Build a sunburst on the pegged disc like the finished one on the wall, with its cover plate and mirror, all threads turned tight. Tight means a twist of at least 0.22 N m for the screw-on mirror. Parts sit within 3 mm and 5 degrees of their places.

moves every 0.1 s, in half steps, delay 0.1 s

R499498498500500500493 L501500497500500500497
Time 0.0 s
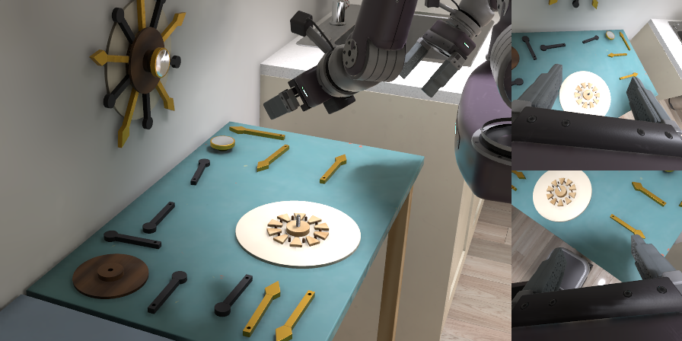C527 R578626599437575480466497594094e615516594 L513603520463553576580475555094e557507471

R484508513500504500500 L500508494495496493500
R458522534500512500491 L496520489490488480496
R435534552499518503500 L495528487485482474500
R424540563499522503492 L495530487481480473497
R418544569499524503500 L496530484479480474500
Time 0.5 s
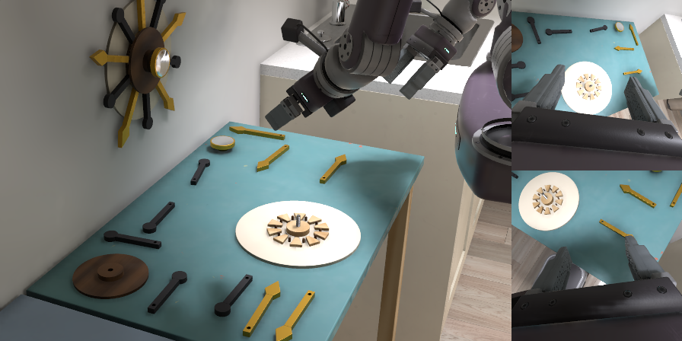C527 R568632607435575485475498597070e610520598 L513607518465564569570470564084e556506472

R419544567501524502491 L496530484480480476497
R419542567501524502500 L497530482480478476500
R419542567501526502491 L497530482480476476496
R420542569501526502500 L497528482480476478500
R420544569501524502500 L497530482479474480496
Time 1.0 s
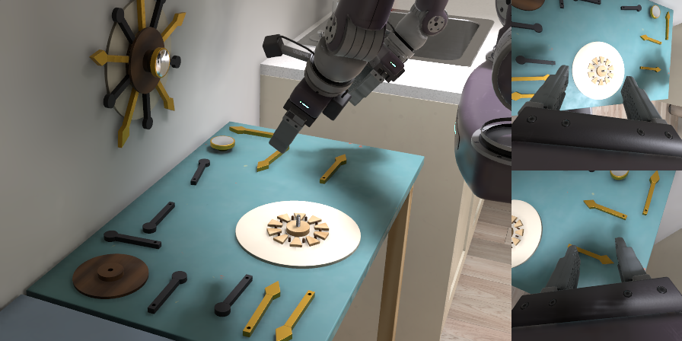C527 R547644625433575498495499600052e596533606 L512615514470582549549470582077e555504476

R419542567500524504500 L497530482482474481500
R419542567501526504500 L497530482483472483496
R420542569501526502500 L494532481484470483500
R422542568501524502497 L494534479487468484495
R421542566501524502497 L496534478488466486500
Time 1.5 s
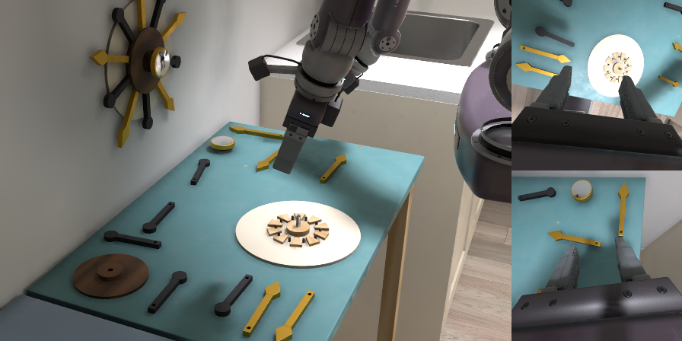C527 R527656643433574511516500599052e582549611 L510624510475593528522477595064e550506482

R421542566501526502500 L496534480489466487496
R428538561501524502500 L496534480489466489500
R439532552501520502500 L496534480488466492500
R460520535503514501500 L498524484491474495500
R483508516 L501510491
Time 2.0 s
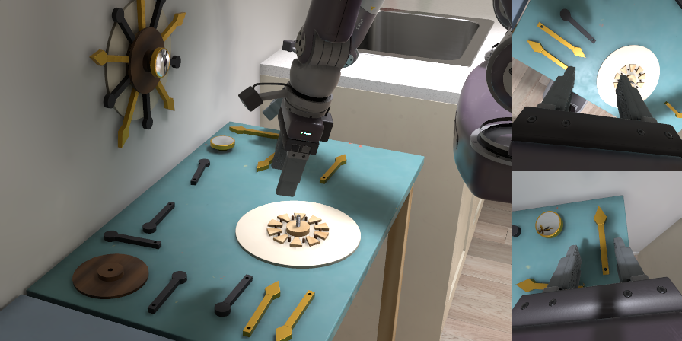C527 R508667659436573523534501594049e571566614 L508633506479597511490487599060e544512487

R497498503
L501498497500500500500
L501500497
hold
hold
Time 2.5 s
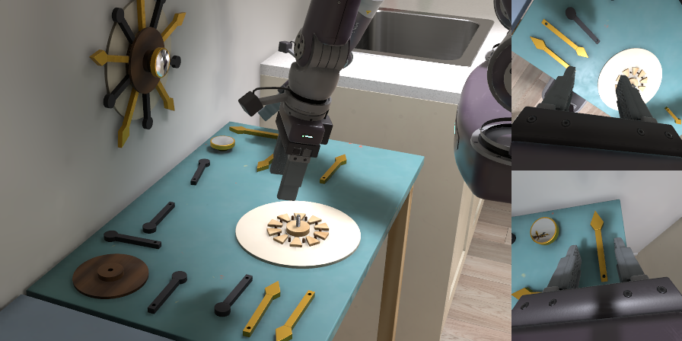C527 R507667660436573525536500593049e570569614 L508634505479597510486487598060e543513488

hold
R503494497 L502498495
hold
hold
hold
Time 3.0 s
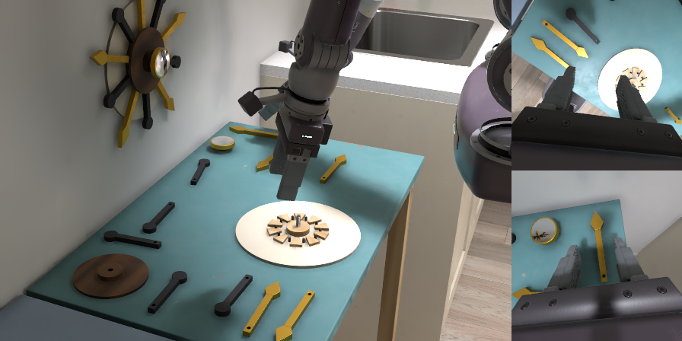C527 R507667660436573525536500593049e570569613 L508634505479597510487487598060e543513488

R496524501500502500486 L499514492497486497495
R494548502500502500481 L496528484491470495490
R494562502 L494536481490462496500
R496552501 L493536481490462497500
R499534498500502500500 L494536479491464499500
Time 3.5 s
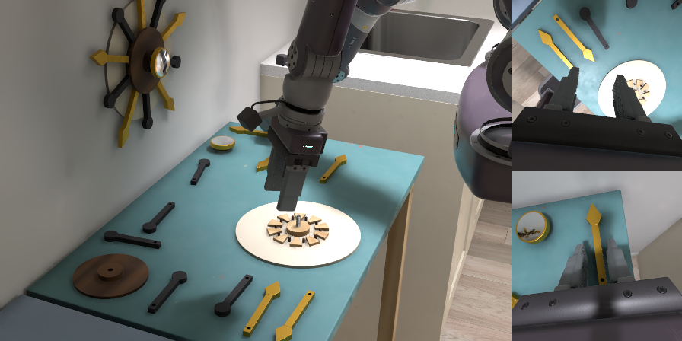C527 R506677661437573525536500593030e569577614 L507640502481598500466493594050e542518489

R501514497 L494532481491466499500
L499520486496478500500
hold
L501498497
R501496497500500500470
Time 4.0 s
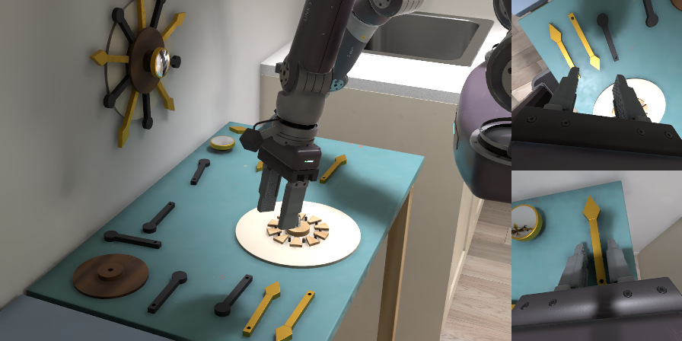C527 R506681661437573525537500593030e569583614 L506646499483598492448498586050e540525491

hold
hold
R501498497
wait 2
R501478497 L498514490496484501500
R502454495 L496530484492470501500
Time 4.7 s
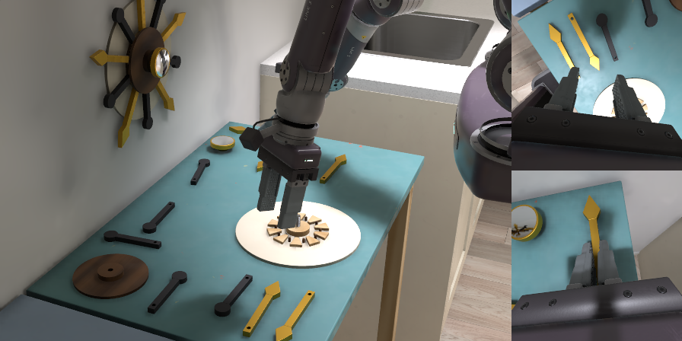C527 R506680661437573525537500593011e569583614 L506646499483598492448498585050e540525491

R503428481494504491500 L494538481493462503500
R503418460488508481500 L494538479493462505500
R503430432489512472500 L494536479491464506500
R506452412491516467500 L494534479490464506500
R507470398497520467500 L493534481490464508500
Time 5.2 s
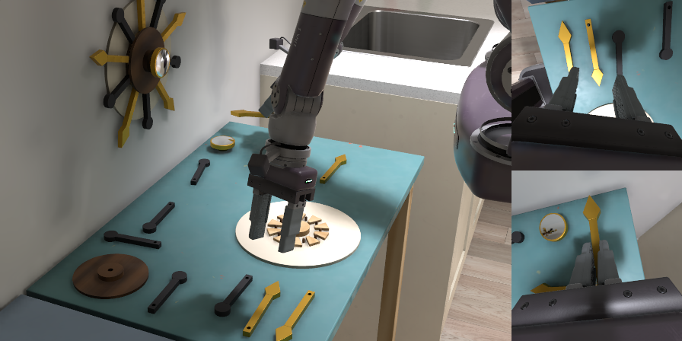C527 R506664652450583525544500590011e565562610 L504656495485596479423502563050e537535493

R506480392503522469500 L493534481490464508500
R507490387510522472500 L494534481490466508500
R505494384515522479500 L494532481488468509500
R505502382519520488500 L497520488492480507500
R501508383518516497500
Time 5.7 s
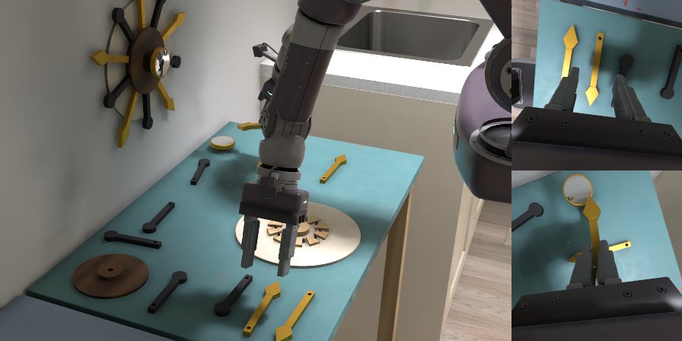C527 R507660625475589538558482579011e559553586 L502665490487593465407501537050e534547496

R500512386517512506500 L502498499
R498514387513508512500
R495514386509506518500
R495514384504502522500e515522429
R494514382499500524500e511514435
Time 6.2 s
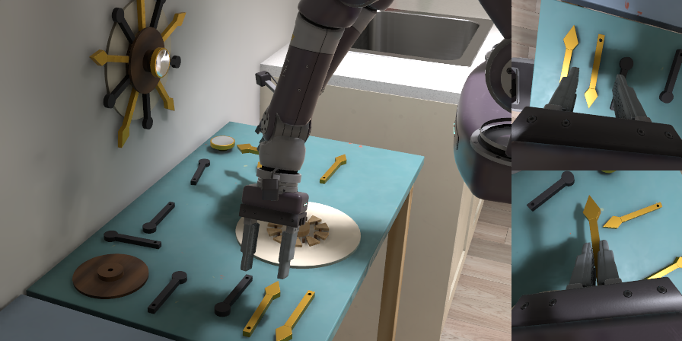C527 R506664595472581552567477570011e562560563 L502665490487593465407500536050e534548497

R494512382494498524500e506510439
R494514382491496525500e504510440
R495518390489494526500e502516445
R495536418491496521500e494532457 Le498502501
R497550449494496513500
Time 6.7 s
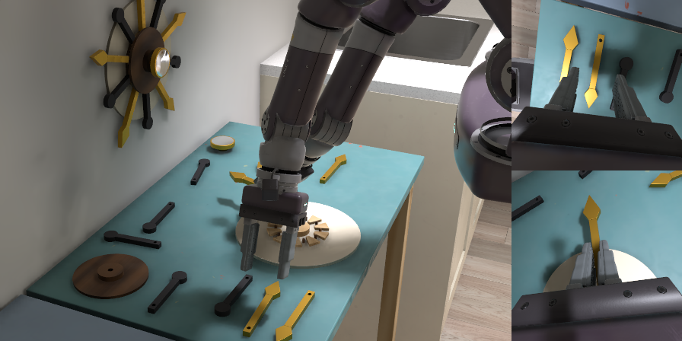C527 R504668566453574548568496573011e564564546 L502665490487593465407500536050e534548497

R499538477
R501514493
hold
hold
hold
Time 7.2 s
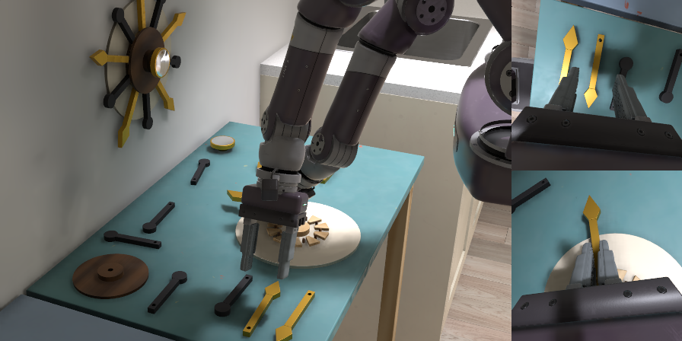C527 R503674562450573546568500574011e564570542 L502665490486593465407500536050e534548497

hold
R501500502 L503498501
R501500504
hold
L503498501
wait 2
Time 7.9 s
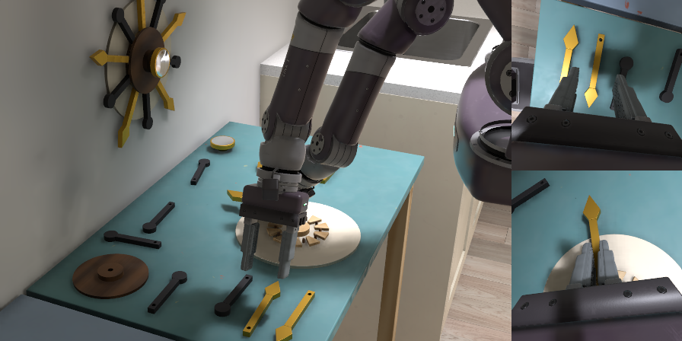C527 R503674562450573546568500574011e564571543 L502665490486593465407500536050e534548497

R511498506
R517498510500502500500
R514500509
R506502504
R503504501
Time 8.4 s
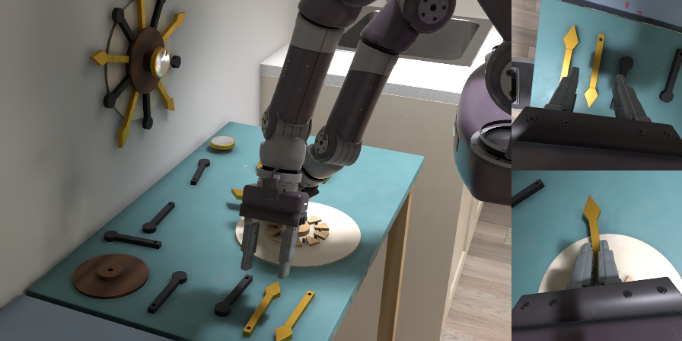C527 R505674564450573547568500573011e565570543 L502665490487593465407500536050e534548497

R500504500
R502506499
R502508499
R502512499
R502512499
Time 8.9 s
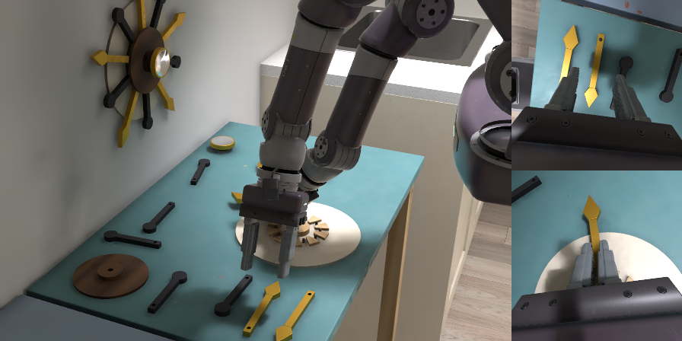C527 R505677564450573547568500573011e564572543 L502665490487593465407500536050e534548497

R503508501
hold
hold
hold
R502498499500500500515
hold
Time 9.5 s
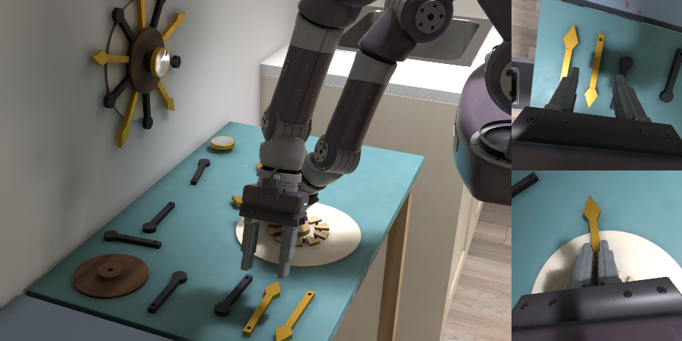C527 R505678564450573547568500573011e564574543 L502665490487593465407500536050e534548497

hold
hold
R503488501 L498514490500500500487
R503472501 L491542473
R506452515500504500507 L488562464500500500488
R514438542500510500500 L489566466
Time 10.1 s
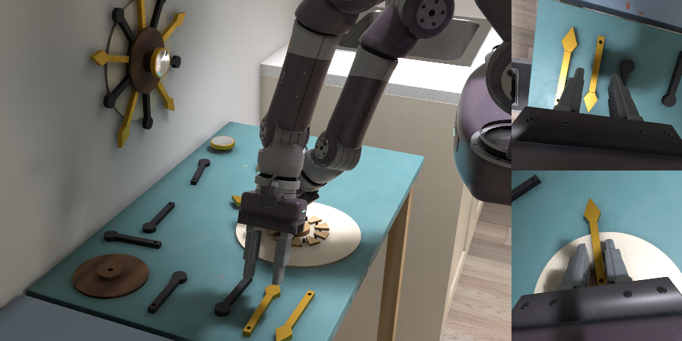C527 R505676564450573547568500573026e564571543 L501669488487593465407500536037e532552496

R524442570497516499507 L496552478
R533462594497518499500 L501528491501502502500
R530482585499516498500 L500508500
R519492546
hold
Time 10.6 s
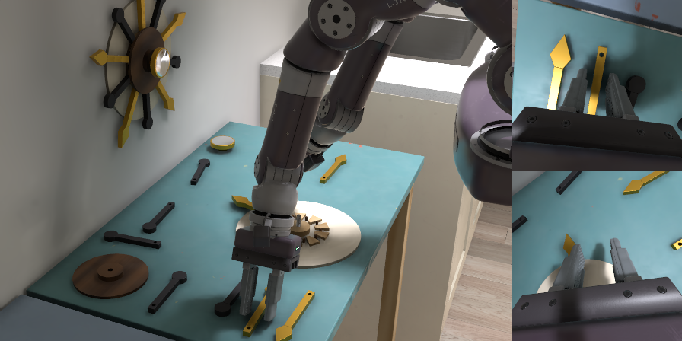C527 R511665581456574551576501565040e568560553 L499681483487593465407500537030e529562493

hold
L501498497500500500470
hold
hold
hold
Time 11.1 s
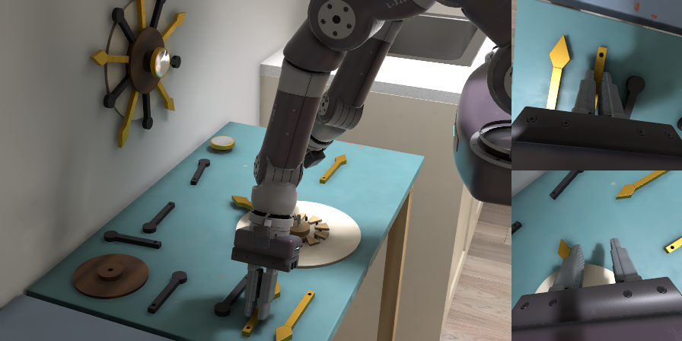C527 R512664582457574552577500564040e568560553 L499681483487593465407500537011e529562493

hold
hold
R516494545500506500507
R529488590499514498512 L503496501
R538486612497518499500 L503480501
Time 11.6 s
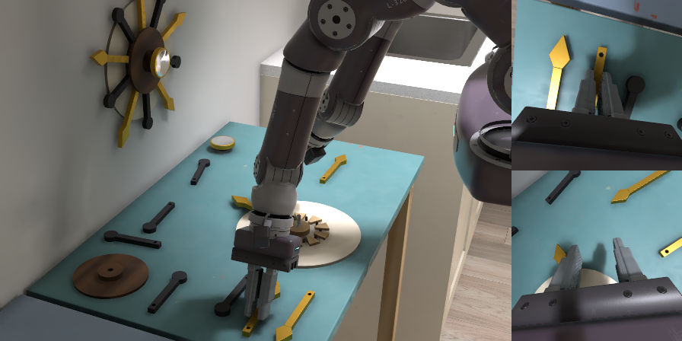C527 R513664588459574553579500562052e569559555 L499681483487593465407500537011e529562493

R539484614497518499500 L503460503500502500500
R538484612499518498500 L511442513500512500500
R539484607499518498500 L519438527500524500500
R537484597499516498500 L530454544500534500500e544460519
R529486579500514500500 L538478558500538500500e548482528
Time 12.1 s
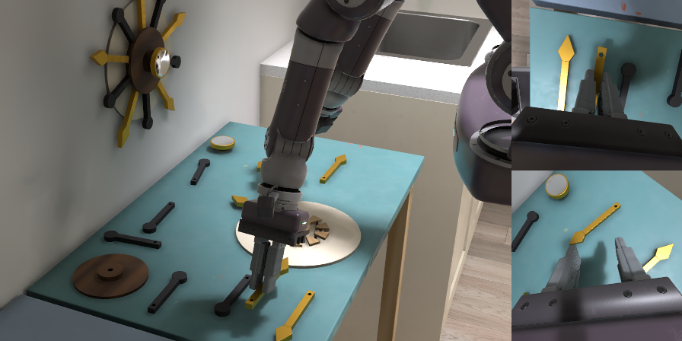C527 R523661616468577556587500549052e573556570 L501669487482593467412499547011e533552494

R519492546 L543494565499540498500
R509496516 L542500567499540498500
L543500569502540499500
L546500568502540499500
L546500568502540499500
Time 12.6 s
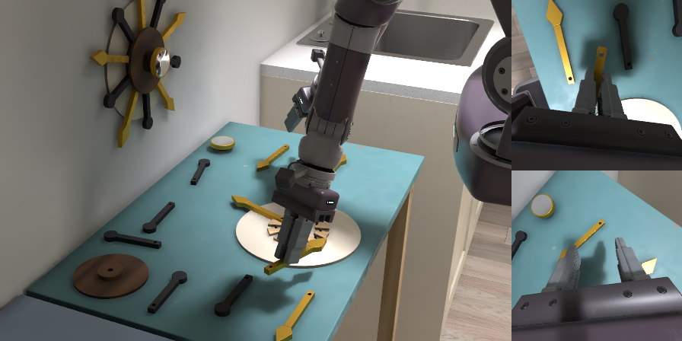C527 R525659624471576558589500545052e574555575 L512667505471593475434500575011e545549502

L546500568502540499500
L545500570502540499500
L545500570499540498500
L545500570499540498500
L547500570502540499500
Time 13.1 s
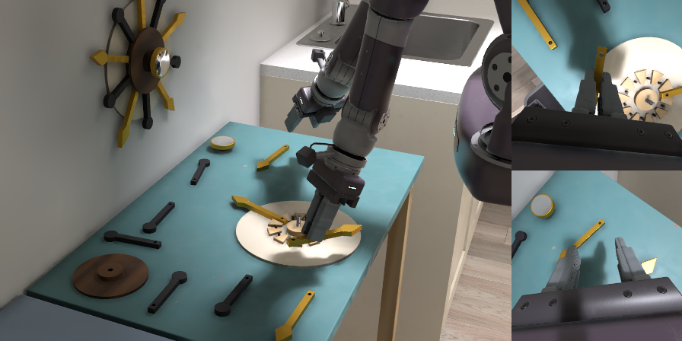C527 R526659624471576558589500545052e574556575 L524667523465593486464501593011e556549510

L547500570502542499500
L547500570502542499500
L545504570502540499500
L544508567502538499500
L535526551500530500500
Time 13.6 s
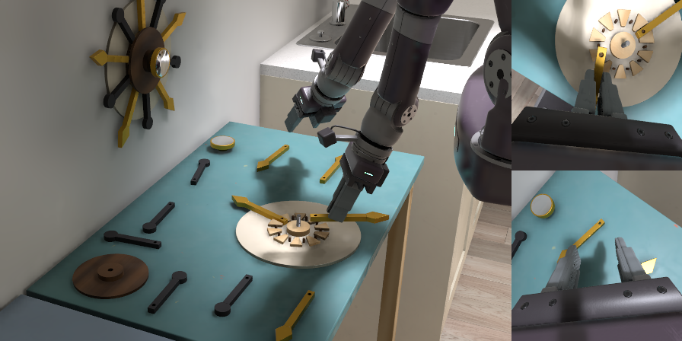C527 R526659624471576558589500545052e574556575 L536668541462593500500500600011e566550517

L524540533502520499500
L512532514
hold
hold
L501500497500500500500
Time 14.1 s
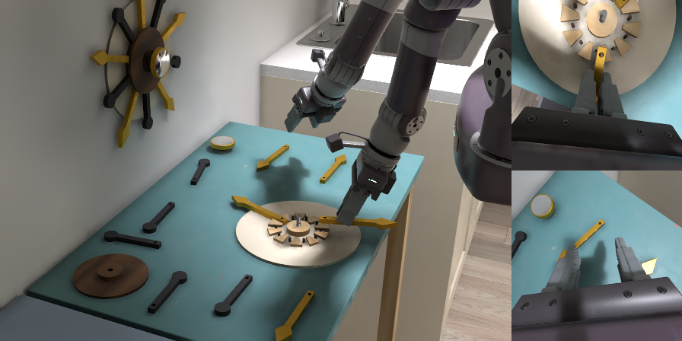C527 R526659624471576558589500545052e574556575 L540674547463593505512500599011e569556520

L501500497
hold
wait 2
R500496496 L500498496
hold
hold
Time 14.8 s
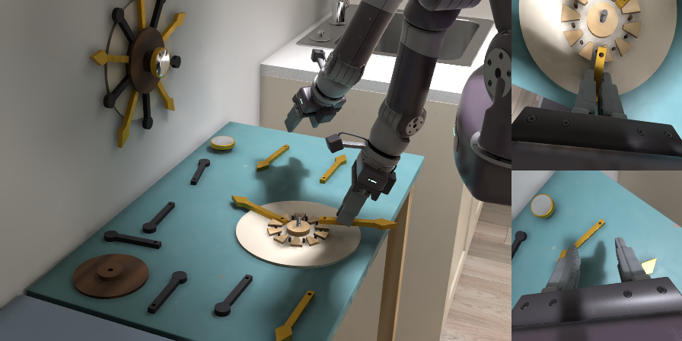C527 R526659624471576558589500545052e574555575 L540674547463593505512500599011e569556520

R501498497
hold
L499500496
L493502492
L492502490
L495502493
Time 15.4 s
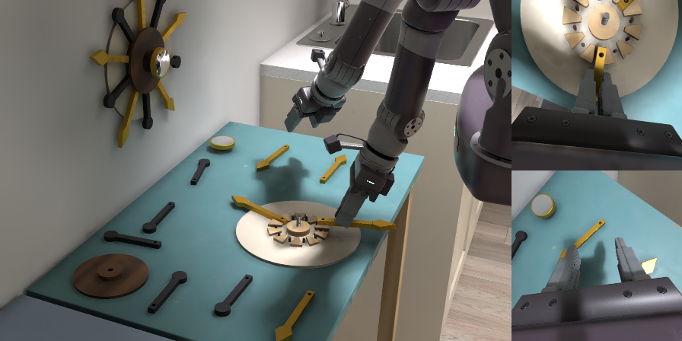C527 R525659624471576558589500545052e574555575 L539675546463593504512500599011e568556520

L501504497
L501504497
L501506497
L501506497
L502510499
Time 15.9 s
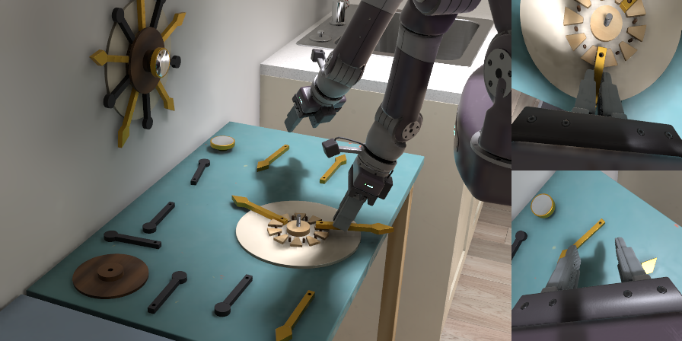C527 R525659624471576558589500545052e574555575 L538677546463593504512500599011e568558520

L502512499
L501512497
hold
L501500497
hold
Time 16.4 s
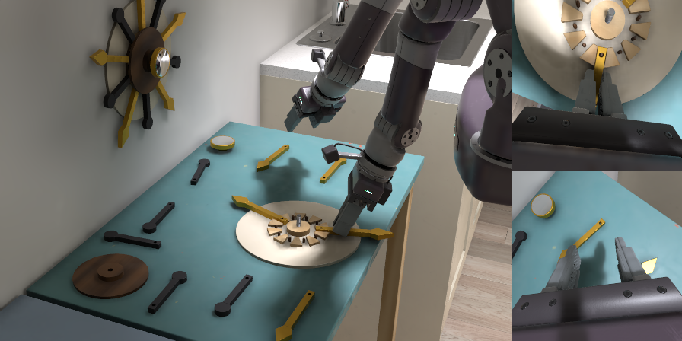C527 R525659624471576558589500545052e574555575 L538679546463593505512500599011e568561520

hold
L501498497500500500515
hold
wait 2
L501488497
L499470498
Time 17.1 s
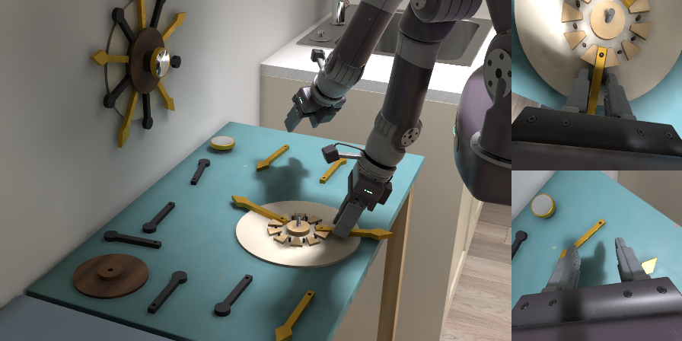C527 R525659624471576558589500545052e574555575 L538679546463593504512500599026e568560520

L484454498501502504505
L455442494501504508500
L423452490500504511505
L400474486501504513500
L386492485501504514505
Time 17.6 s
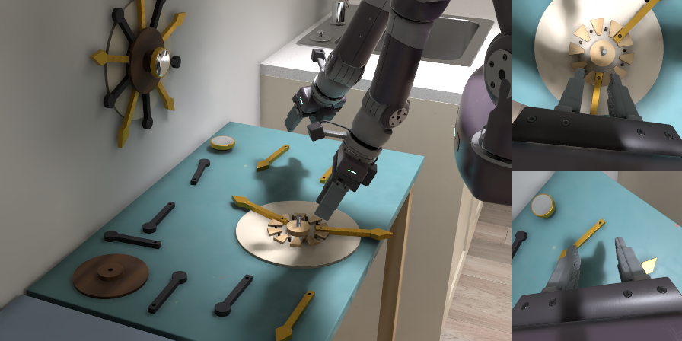C527 R526659624471576558589500545052e574555575 L527668545458591506514500599036e564552516

L385498486501506514500
L385498486501506514505
L386498485501506514500
L385498486504504516504
L385498486504504516500
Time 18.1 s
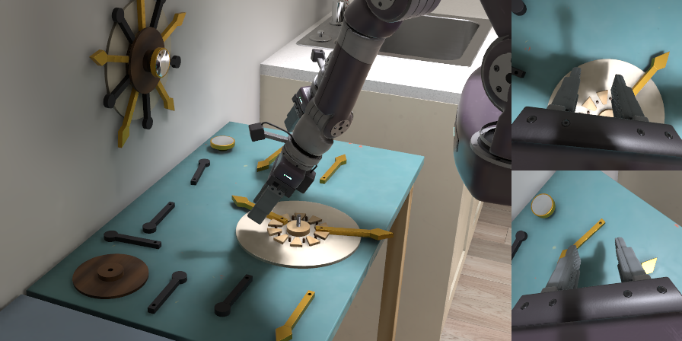C527 R525659624471576558589500545052e574555575 L497667542448585510519500598050e550557510

L385498486504504516500
L385498488503506514500
L385498486503506514500
L385496486503506514500
L393496487503504514500
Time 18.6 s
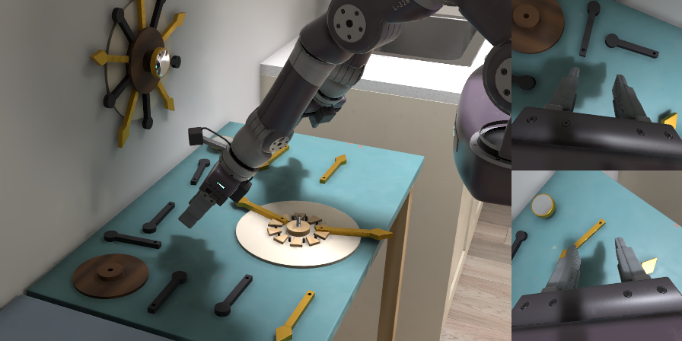C527 R525659624471576558589500545052e574555575 L466668539440578515524500597050e537567504

L408498490503504514500
L436498491
L470498495502502506500
hold
hold
